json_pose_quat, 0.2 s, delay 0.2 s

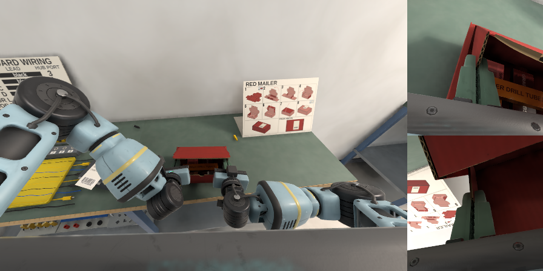R 433 -101 107, 95 -4 -32, 7 99 10, 2. L 433 98 108, 89 2 -46, 7 -99 10, 2. Base. Head -1 45. Camera 103 -2 589, 71 -2 -71, -2 -100 0
{"right": {"position": [0.433, -0.101, 0.107], "rotation": [0.584, 0.059, 0.810, 0.018], "gripper": 0.002}, "left": {"position": [0.433, 0.098, 0.108], "rotation": [0.024, 0.853, 0.057, 0.519], "gripper": 0.002}, "base": [0.000, 0.000, 0.000], "head": [-0.022, 0.784]}

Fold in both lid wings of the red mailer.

{"right": {"position": [0.432, -0.100, 0.106], "rotation": [0.580, 0.055, 0.812, 0.021], "gripper": 0.000}, "left": {"position": [0.432, 0.098, 0.108], "rotation": [0.025, 0.855, 0.056, 0.516], "gripper": 0.023}, "head": [-0.024, 0.784]}
